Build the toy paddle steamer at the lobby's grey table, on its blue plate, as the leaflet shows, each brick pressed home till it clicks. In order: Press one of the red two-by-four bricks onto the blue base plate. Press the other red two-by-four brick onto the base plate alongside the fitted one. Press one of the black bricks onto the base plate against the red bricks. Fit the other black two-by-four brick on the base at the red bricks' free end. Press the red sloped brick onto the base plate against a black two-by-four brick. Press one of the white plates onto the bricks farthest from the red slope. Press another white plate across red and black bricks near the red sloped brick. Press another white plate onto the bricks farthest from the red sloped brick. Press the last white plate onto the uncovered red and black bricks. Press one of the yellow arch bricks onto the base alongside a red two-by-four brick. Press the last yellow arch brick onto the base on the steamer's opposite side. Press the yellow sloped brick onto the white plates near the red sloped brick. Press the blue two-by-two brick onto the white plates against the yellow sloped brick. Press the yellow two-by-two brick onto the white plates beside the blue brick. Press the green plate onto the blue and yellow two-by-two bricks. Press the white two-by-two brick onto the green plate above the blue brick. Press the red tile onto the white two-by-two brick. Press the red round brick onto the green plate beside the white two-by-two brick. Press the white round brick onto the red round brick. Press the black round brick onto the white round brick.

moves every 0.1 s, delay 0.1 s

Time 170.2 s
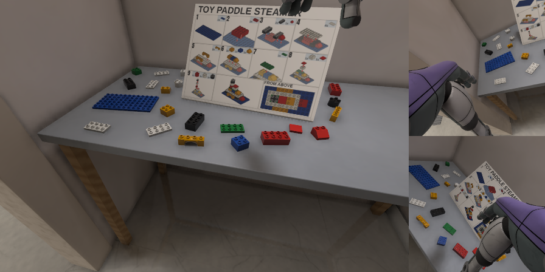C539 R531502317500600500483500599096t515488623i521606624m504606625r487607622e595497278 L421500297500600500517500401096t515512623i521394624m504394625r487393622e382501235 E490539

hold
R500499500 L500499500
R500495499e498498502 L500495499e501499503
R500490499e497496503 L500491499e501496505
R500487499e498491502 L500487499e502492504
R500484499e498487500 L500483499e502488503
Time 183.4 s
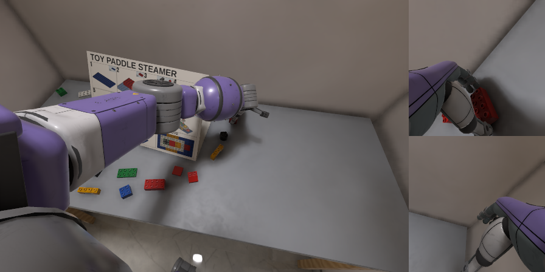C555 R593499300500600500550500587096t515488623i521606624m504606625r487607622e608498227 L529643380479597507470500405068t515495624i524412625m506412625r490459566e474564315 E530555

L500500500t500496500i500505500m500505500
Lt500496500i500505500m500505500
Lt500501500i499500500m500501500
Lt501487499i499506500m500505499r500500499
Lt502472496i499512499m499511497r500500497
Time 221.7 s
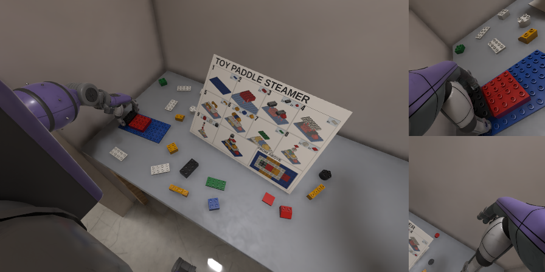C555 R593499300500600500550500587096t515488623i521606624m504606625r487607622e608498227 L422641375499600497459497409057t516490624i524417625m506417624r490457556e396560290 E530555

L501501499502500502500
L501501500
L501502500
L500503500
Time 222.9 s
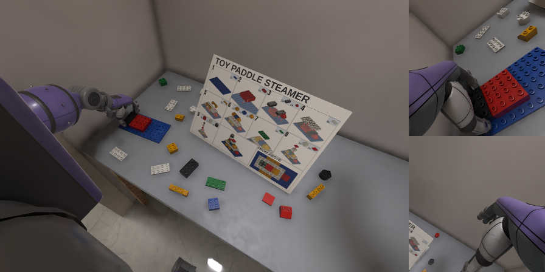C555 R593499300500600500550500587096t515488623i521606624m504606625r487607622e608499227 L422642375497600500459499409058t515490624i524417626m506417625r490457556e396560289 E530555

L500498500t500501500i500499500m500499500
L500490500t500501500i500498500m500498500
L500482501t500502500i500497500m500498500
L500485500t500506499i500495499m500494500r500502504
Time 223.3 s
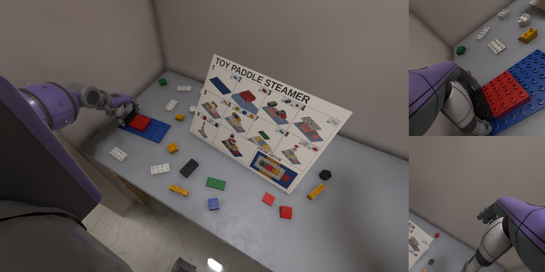C555 R593499300500600500550500587096t515488623i521606624m504606625r487607622e608499227 L422639375497600500459499409063t515493624i524414626m506415625r490457556e395559289 E530555

Lt500504500i500497500m500496501r500501505
Lt500501500i500499500m500499501r500501505
Li500501500r500501506
Lt500496500i500502500m500503500r500502506
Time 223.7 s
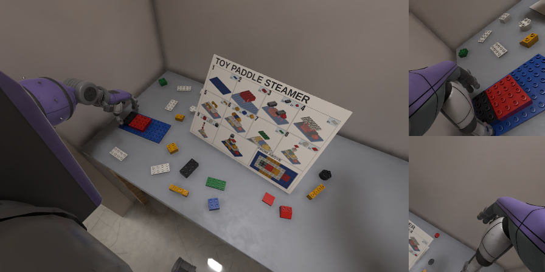C555 R593499300500600500550500587096t515488623i521606624m504606625r487607622e608499227 L422637375497600500459499409071t515497624i524411626m506410625r490458561e393556289 E530555

L500501500500500499500t500492500i500507500m500507500r500501504
L500501500500500497500t500488500i500512500m500512500
Lt500488500i500512500m500512500
Lt500498500i500501500m500501499
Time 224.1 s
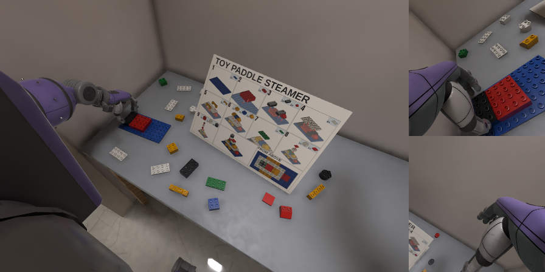C555 R593499300500600500550500587096t515488623i521606624m504606625r487607622e608499227 L422637375499600500459500409051t515487624i524420626m506420626r490460566e393556289 E530555

Lt500493500i500502500m500503499r500500498
Lt500498500i500503500m500503500r499500500
Lt500496500r500500501
Lt500497500m500502500r500500501
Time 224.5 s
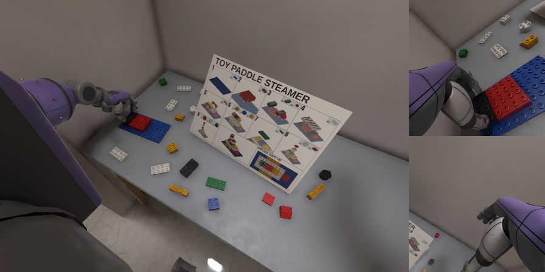C555 R593499300500600500550500587096t515488623i521606624m504606625r487607622e608499227 L422637375500600500459500409041t515481624i524425626m506425625r490460565e393556289 E530555

Lt500499500
L500501500
L500502500
L500503500
L500505499
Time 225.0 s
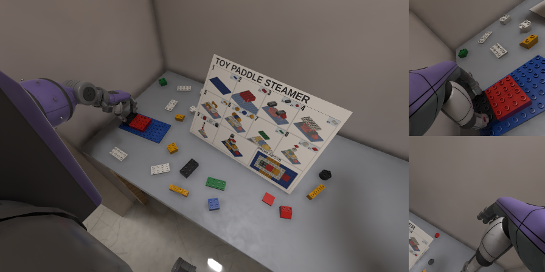C555 R593499300500600500550500587096t515488623i521606624m504606625r487607622e608499227 L422637375500600500459500409038t515480624i524426626m506426625r490460566e394557289 E530555

L499508498
L499511498499500500500m500499501
L499513497498500501500t499500500
L498515496497500501500
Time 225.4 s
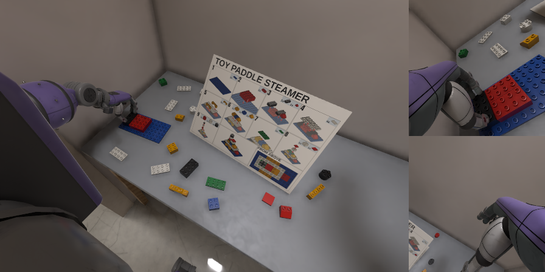C555 R593499300500600500550500587096t515488623i521606624m504606625r487607622e608499227 L422638375500600501459501409039t516480624i524427625m506427624r490460566e394558289 E530555

L498518495m500498502
Li500499500
hold
L497517494t499498500m500496503
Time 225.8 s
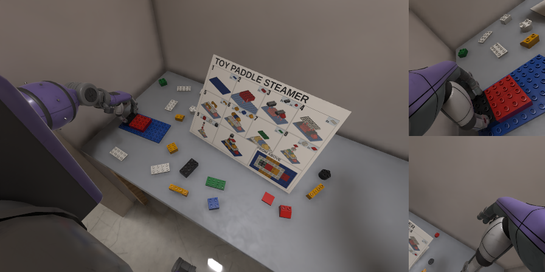C555 R593500300500600500550500587096t515488623i521606624m504606625r487607622e607499228 L422639376500600501459501409039t515482624i524428625m506428624r490460566e395559290 E530555

Li500498500
L497518494i500497501m500495504
L497520494t499497500
L496523493496500502500
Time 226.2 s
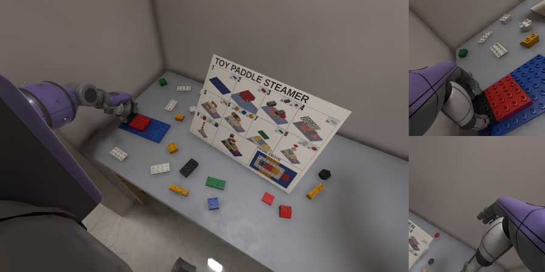C555 R593499300500600500550500587096t515488623i521606624m504606625r487607622e607499228 L422639376500600501459501409039t515482624i524427625m506428624r490460566e394559290 E530555

L496524493t498497500m500494504
Lt498496500i500496501
Lm500493505
Lt498495500i500495501m500492505
L496523493t498498500i500492501m500488505
L496521493t498505500i500484501m500480505
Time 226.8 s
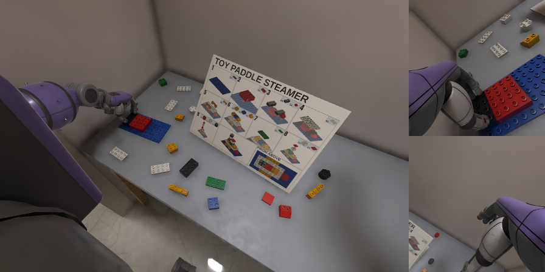C555 R593500300500600501550500587096t515488623i521606624m504606625r487607622e607499228 L422639376500600502459502409039t515482625i524428625m506429624r490460566e395559290 E530555

L496519493t498513499i499476499m499472503
L496519491494499501500t498519499i499473498m499465502
L496518489t498520499i500492499m499462501
Lt501507500i501503501m499462502
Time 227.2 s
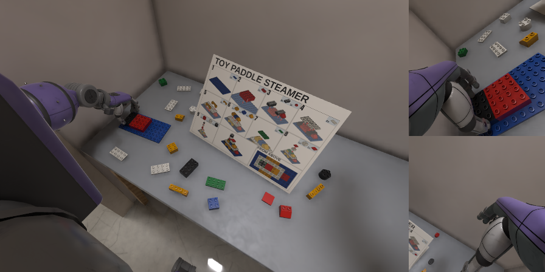C555 R593499300500600500550500587096t515488623i521606624m504606625r487607622e607499228 L422639375499600501459501409056t514488624i523409625m506425623r490460566e394558290 E530555

Lt502500500m499464500
L499516497i500504501m499479500
Lt501498500i500502500m501513501
L499500498498500500500m501520502
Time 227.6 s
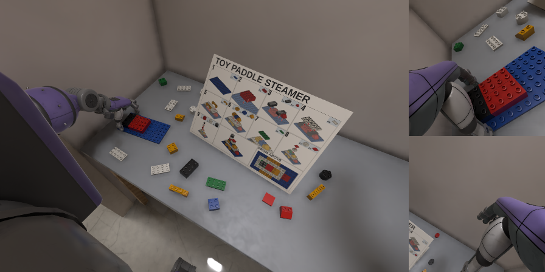C555 R593499300500600500550500587096t515488623i521606624m504606625r487607622e608498227 L422643372499600498460498408087t515499624i524408626m505387624r490460566e395560288 E530555

Lm501517501
Li500501500
Li500501500m500505500
Lm500504500
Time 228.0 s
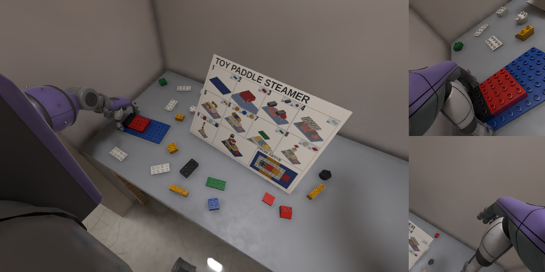C555 R593499300500600500550500587096t515488623i521606624m504606625r487607622e608498227 L421643372499600496460496408076t515498624i524408625m507406625r490460566e395560289 E530555

Lm500504500
Lm500504500
hold
hold
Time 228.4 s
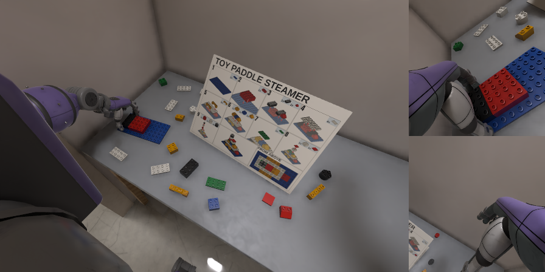C555 R593499300500600500550500587096t515488623i521606624m504606625r487607622e608498227 L421643372499600496460496408075t515498624i524409625m507408625r490460566e395560289 E530555

Li500499500
L500505499t500493500i500505500m500501500
L500512499m499500500
L499515498t500494500i500505500m500499500
L499514497498500501500t500499500i500506500m500498501
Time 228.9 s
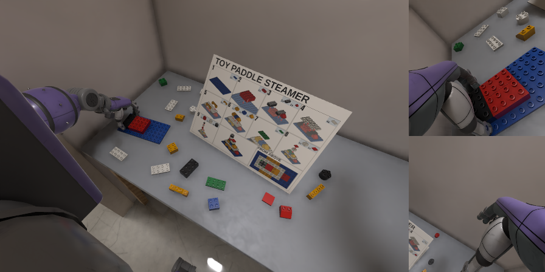C555 R593499300500600500550500587096t515488623i521606624m504606625r487607622e607499227 L421644373500600498460498408069t515495624i524412625m506410625r490460566e395561289 E530555

Li500506500
Li500506501
Li500507501
hold
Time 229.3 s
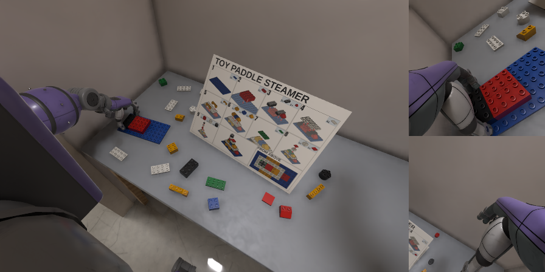C555 R593499300500600500550500587096t515488623i521606624m504606625r487607622e607499227 L422644374500600497460498408070t515496624i524414625m507409625r490460566e396561290 E530555

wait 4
L497516493i499501500
L496518493t500483500i499508500m500507500r500500499
L496518493t501469497i498515499m500514498r500500497
Lt502460493i498521498m499518497
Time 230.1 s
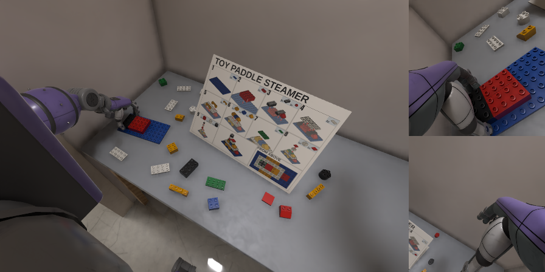C555 R593499300500600501550500587096t515488623i521606624m504606625r487607622e607499227 L421644374500600498460498408069t516495624i524413625m507409625r490460566e396561290 E530555

Lt502462494i498520499m499516498r500500497
Lt502460493i498523498m499518498r500500497
L497517494t502460492
L498509495499500501500r500500497
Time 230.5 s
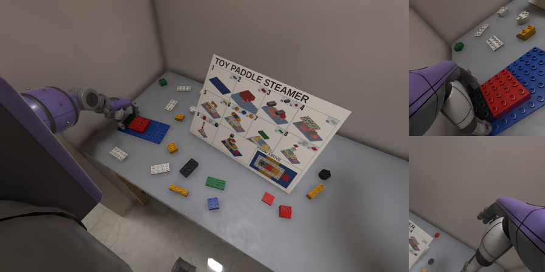C555 R593499300500600500550500587096t515488623i521606624m504606625r487607622e607499228 L421644374500600498460498408065t516493624i524414625m507411625r490460562e396561290 E530555

L499501497
L500500498r500499497
hold
L500502499500500500500
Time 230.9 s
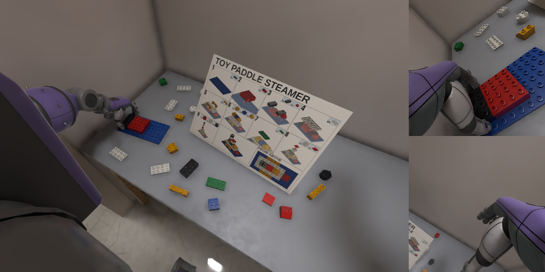C555 R593499300500600500550500587096t515488623i521606624m504606625r487607622e608498227 L421643372499600497460497408065t515491624i524413625m506410625r490459559e395560288 E530555

L500503499t503462492r500499498
L500505499
L500507499499500501500
hold
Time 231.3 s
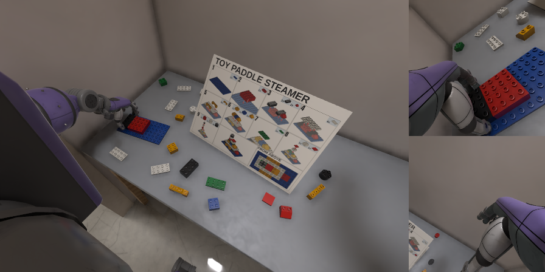C555 R593499300500600500550500587096t515488623i521606624m504606625r487607622e608498227 L421643372500600498460498408065t515492624i524413625m506411625r490458556e395560288 E530555

hold
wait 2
L499506499t502480498i499512499m500510499r500499500
L499505499t500501500i500501500m500501500r500500501
Li500499500m500499500r500501500
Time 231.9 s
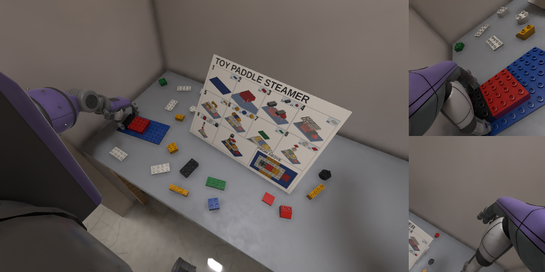C555 R593499300500600500550500587096t515488623i521606624m504606625r487607622e608499227 L421643373499600499461498408065t515492624i524413625m506411625r490458556e395560288 E530555

L500502498t500501500i500498500m500498500r500501500
L500492498t500501500i500497500m500497500
L500482499t500502500i500496500m500496500
L500483501499500500500t500503500i500498500m500498500r500500501
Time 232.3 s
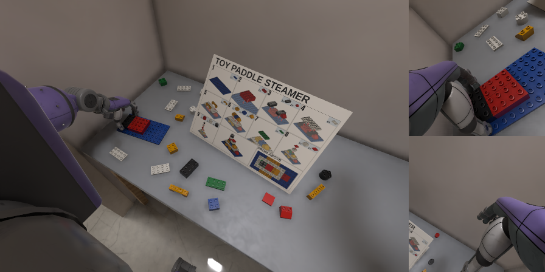C555 R593499300500600500550500587096t515488623i521606624m504606625r487607622e608499227 L421641372499600498461497408070t515495624i524411625m506409625r490458556e394559288 E530555

Li500501500m500501500r500501505
Lt500501500m500503500r500501506
Lt500499500m500504500r500501506
Lt500498500m500503500r500500505
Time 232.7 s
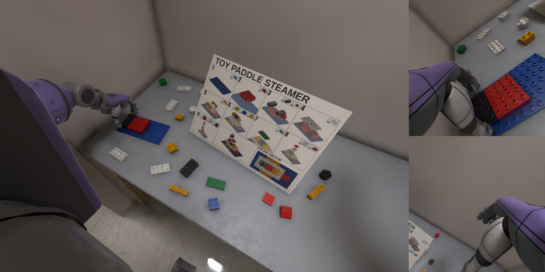C555 R593499300500600500550500587096t515488623i521606624m504606625r487607622e608499227 L421638372499600497461497408072t515497624i524411625m506409625r490459561e392555288 E530555

hold
L500499500r500500502
L500497500r500500501
hold
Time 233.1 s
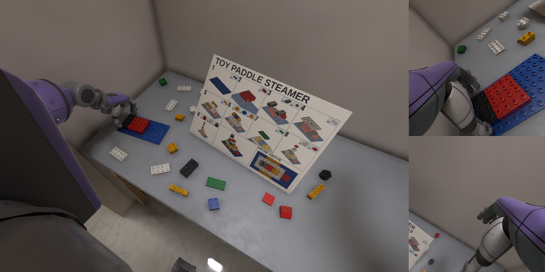C555 R593499300500600500550500587096t515488623i521606624m504606625r487607622e608499227 L421638372499600497461497408069t515495624i524411625m506412625r490460565e392555288 E530555

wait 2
L500500500
Lt500496500i500503500m500503500
L499500499502498500500t500491500i500509500m500508500
L499500498503496499500t500487500i500513500m500512500
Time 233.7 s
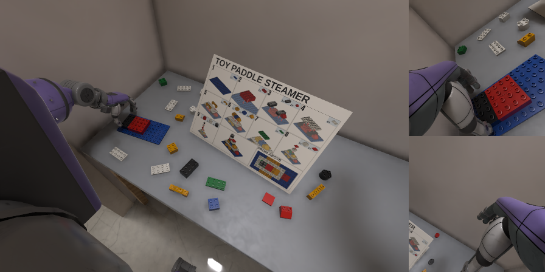C555 R593499300500600500550500587096t515488623i521606624m504606625r487607622e608499227 L421637372499600497461497408065t515493624i524413625m506413625r490460566e392555288 E530555

L500500498502497499500t500494500i500508500m500508500
Lt500496500i499501500m500502500
Lt500501500i500502500m500502500
Lt500497500i500504500m500504500
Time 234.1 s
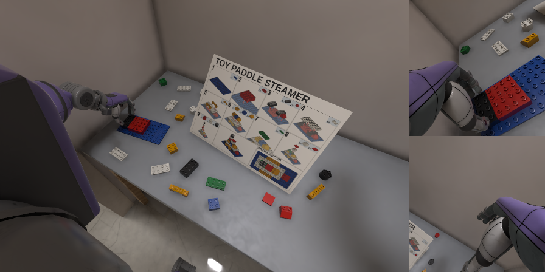C555 R593499300500600500550500587096t515488623i521606624m504606625r487607622e608499227 L421637371500600500464500407047t515484624i524422625m506422625r490460566e391554287 E530555

Lt500501500i500501500m500501500
Lt500495500i500501500m500502500
Lt500498500i500501500
hold
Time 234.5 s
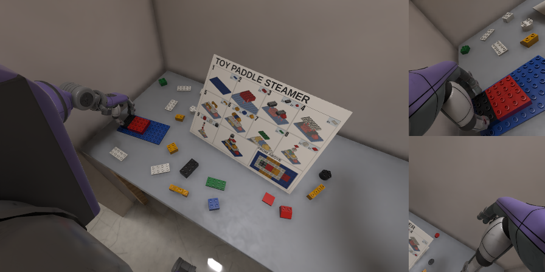C555 R593499300500600500550500587096t515488623i521606624m504606625r487607622e608499227 L421637371500600500464500407042t515482624i524424625m506425625r490460566e391554287 E530555

L500502500t500494499i499504499m500504499r500500499
L500503500t500498500i500501500m500501500r500500501
L500505500t500500501
L500507499t500502501r500500501
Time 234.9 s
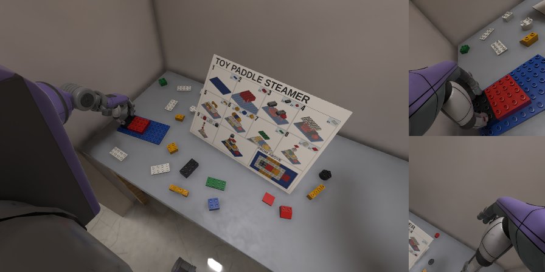C555 R593499300500600500550500587096t515488623i521606624m504606625r487607622e608499227 L421638371500600500464499407035t515478624i523428625m506428625r490460565e391555287 E530555

L499509498
L498511497499500501500i500498501m500498501
L498514496i500497501m500497501
L498517495497500501500
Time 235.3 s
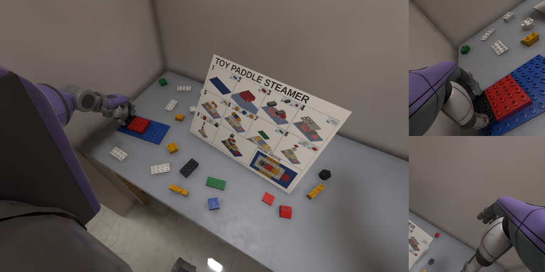C555 R593499300500600500550500587096t515488623i521606624m504606625r487607622e607499227 L421639372500600501464501407037t515481625i524429625m506429625r490460566e392556287 E530555

L497518495t500499499i500496501m500496501
Li500495501m501495501
Li500494502
Li500493502m501494502
Lt499497500
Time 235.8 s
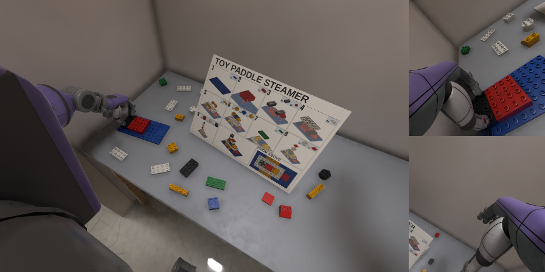C555 R593500300500600500550500587096t515488623i521606624m504606625r487607622e607499228 L421639373501600502464502407038t515482624i524429624m506428624r490460566e392557288 E530555

L497520494i500492503m500494503
L496523493495500503500
Lt500496500i501490503m500493503
L496524493
Lt500496500i501489502
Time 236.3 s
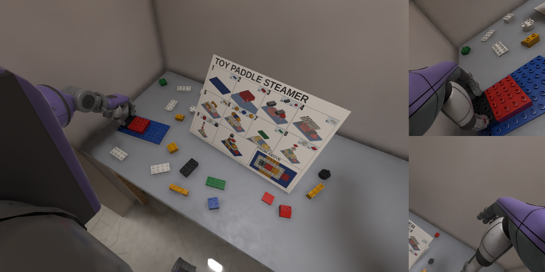C555 R593499300500600501550500587096t515488623i521606624m504606625r487607622e607499228 L421639373501600502464503407038t515482624i523430625m506427625r490460566e392557288 E530555

Lt500495499i501488502m500493502
L496522494i501487502
L498511497i501487502m500492503
L500499501t499495500i501487502
L501495502i501487502
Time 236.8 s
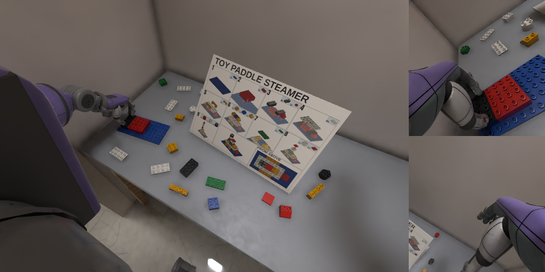C555 R593499300500600500550500587096t515488623i521606624m504606625r487607622e608499227 L421638372500600500464500407039t515479624i524425626m506425626r490460566e392556288 E530555

L499494500t500499500i500502499
L491495486501500500500t500502500i500508499m500504499e489480496
L486498474502500499500t500503500i500509499m500506498
L490501480t500503500
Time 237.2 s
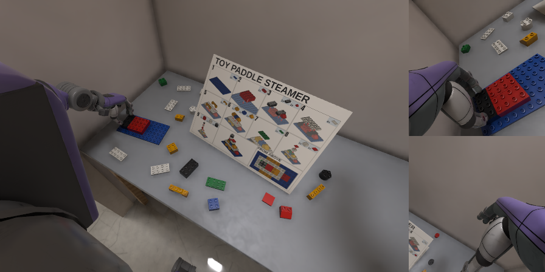C555 R593499300500600500550500587096t515488623i521606624m504606625r487607622e607498227 L419636368499600500464500407040t515478624i524423626m506422627r490460566e389551287 E530555

L497502492
L500502500
L500504500
L500506499
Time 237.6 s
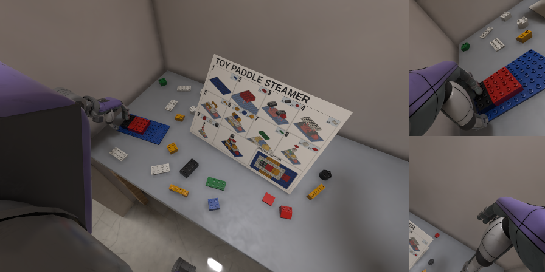C555 R593499300500600500550500587096t515488623i521606624m504606625r487607622e608498227 L417637365500600500464500407040t514480624i524426626m506425626r490460566e387547285 E530555

L500508498
L499508499499500500500
L498510497498500501500
L498512496
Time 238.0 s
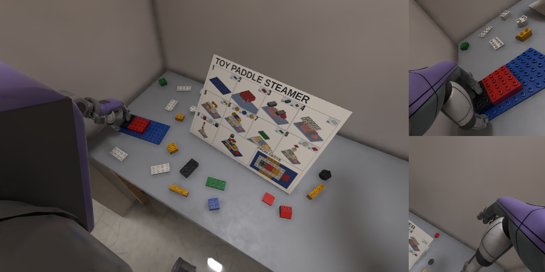C555 R593499300500600500550500587096t515488623i521606624m504606625r487607622e608499227 L417639365500600501465501407039t514480624i524426626m506427624r490460566e387549285 E530555

L498514495
L497514494497500501500i499500499
hold
hold
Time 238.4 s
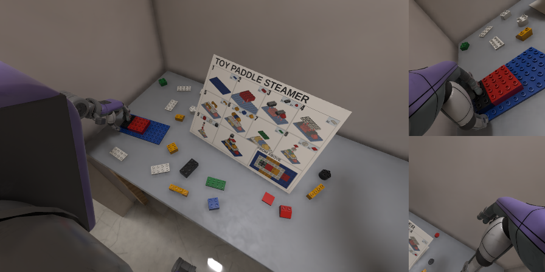C555 R593499300500600500550500587096t515488623i521606624m504606625r487607622e607499227 L417639366500600501464501407037t515480624i524427625m506428622r490460566e388550285 E530555

Lm500496504
L497513493m500495505
L497515493
L496518492i500498501m499494506
hold
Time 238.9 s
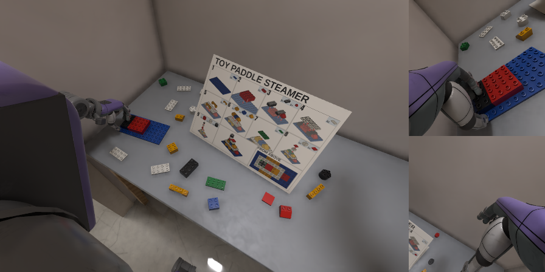C555 R593499300500600500550500587096t515488623i521606624m504606625r487607622e607499227 L417639366500600502464502407037t515480624i523428625m506429622r490460566e388550285 E530555

L496518491i501497501m499492507
hold
Li501496501
L495519491m499491507
L495522491494500502500m499490507
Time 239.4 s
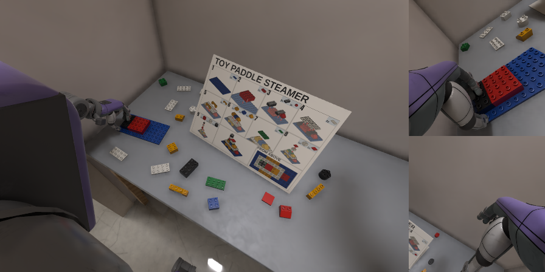C555 R593499300500600500550500587096t515488623i521606624m504606625r487607622e607499228 L417639366500600503464503407036t515480624i523428625m506430623r490460566e388551285 E530555

L495524490i501495500m499489507
hold
Li501493500m500488507
Li501493501m500487507
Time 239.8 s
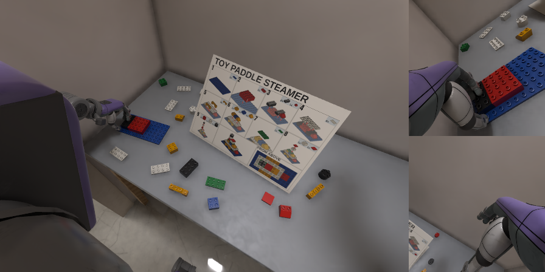C555 R593499300500600501550500587096t515488623i521606624m504606625r487607622e607499228 L417639367500600503463503407036t515480624i523429625m506430622r490460566e388551286 E530555

hold
L495522491i501493501
L497511496493499502500i501492501
L500500500
L501496502m499487507
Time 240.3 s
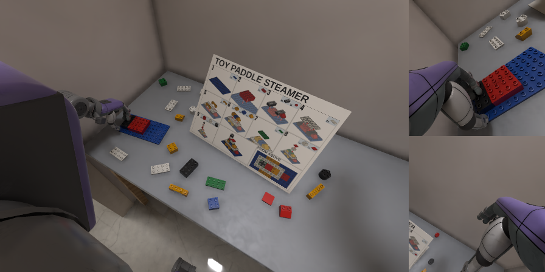C555 R593499300500600500550500587096t515488623i521606624m504606625r487607622e607499227 L417639366499600500464500407038t515480624i524426625m506429624r490460566e388550286 E530555

L501496502i500496501m499486505
L504498501500499499500i499504500m500495501
L507500502502500498500i499506499
L505502501502500499500m501504498
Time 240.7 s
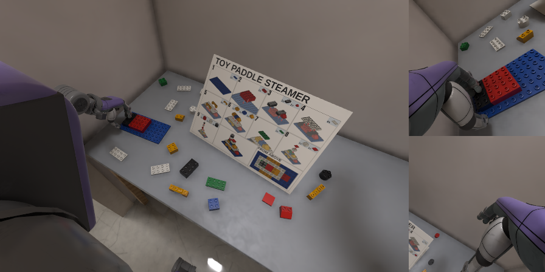C555 R593499300500600500550500587096t515488623i521606624m504606625r487607622e608498227 L419637367500600499465499406045t515480624i524423626m506418630r490460566e388548286 E530555

L501502500m501505498
L500503499m500506497
L500504500m500505497
L500505499
